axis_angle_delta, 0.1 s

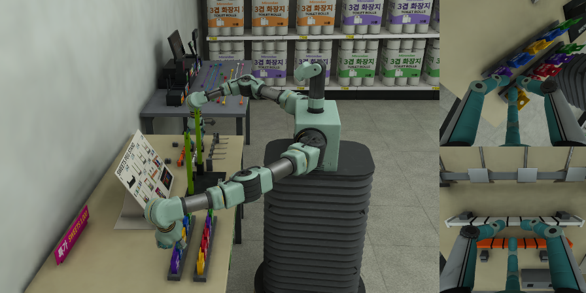R 612 -352 73, 0 0 -100, 45 89 0, 32, tips 0 -24 147, 21 12 147, -21 12 147. L 496 558 132, 3 -49 -87, 5 -87 49, 15, tips 0 16 146, 13 -7 146, -13 -8 146. Base. Camera 128 1670 1052, 16 -89 -44, -99 -16 -3

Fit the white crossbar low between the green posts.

right position: -0.1 0.2 -1.6; rotation: -0.48 -0.10 0.87 0.1; gripper: 3.2; thumb: 0.0 0.0 0.0; index: 0.0 0.0 0.0; middle: 0.0 0.0 0.0
left position: 0.0 0.0 0.0; gripper: 1.5; thumb: 0.0 0.0 0.0; index: 0.0 0.0 0.0; middle: 0.0 0.0 0.0
base: 0.0 0.0 0.0
